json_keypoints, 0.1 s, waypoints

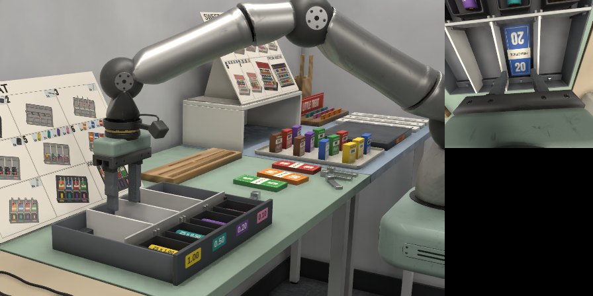R 542 447 68, 0 0 -100, 0 100 0, 50. Base. Camera -153 1290 415, 49 -84 -22, -86 -50 2
{"arm": {"points": [541.4, 446.6, 187.5, 541.5, 411.4, 67.5, 541.7, 481.8, 67.5]}, "base": [0.0, 0.0, 0.000]}

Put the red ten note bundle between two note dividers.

{"arm": {"points": [542.6, 366.3, 207.5, 542.2, 330.8, 87.6, 542.4, 401.1, 87.5]}}
